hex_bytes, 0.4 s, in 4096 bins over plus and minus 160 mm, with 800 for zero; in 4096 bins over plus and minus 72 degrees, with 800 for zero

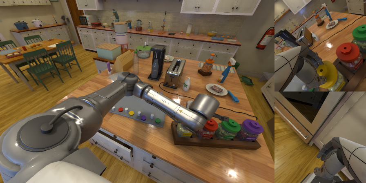R 218 1129 -328, 0 100 1, -23 0 -97, 30, tips 15 28 134, 25 74 135, 6 74 135, -11 74 131. L 295 497 359, 0 100 0, -34 0 -94, 30, tips 15 -27 134, 26 -74 135, 7 -73 135, -11 -47 60. Base. Head 35 40. Camera 1601, 0 64 76, 100 0 0

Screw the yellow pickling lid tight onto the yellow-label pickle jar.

800800800800800800B6B8008008008008008008008008008008008007FF8038B6800800800D987FF7FE7F480080080080080180C800800800800800800800800
